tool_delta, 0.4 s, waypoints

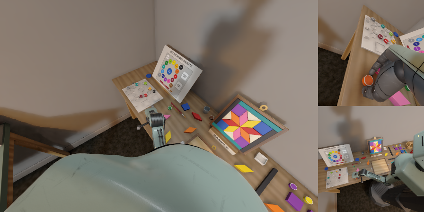R -64 743 382, 0 100 0, -27 0 96, 21, tips 19 28 148, 20 84 150, 8 52 90, -13 48 80. Base. Camera 765, 0 82 57, 100 0 0

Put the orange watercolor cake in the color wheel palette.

R500500504500500500492t500505500i502491500m500500500r500500500 B500500500
